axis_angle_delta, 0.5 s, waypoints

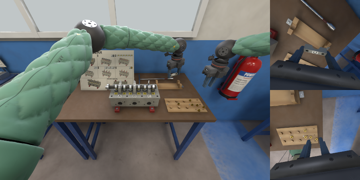R 653 -442 151, 0 0 -100, 14 -99 0, 28. L 820 -292 124, 4 -10 -99, 38 -92 10, 71. Base. Head 0 39. Camera 148 -6 532, 77 0 -64, 0 -100 0

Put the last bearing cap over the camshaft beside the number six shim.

right position: 0.0 0.0 0.0
left position: -4.6 5.9 2.3; rotation: 0.30 0.01 -0.95 35.2; gripper: 6.1
base: 0.0 0.0 0.0
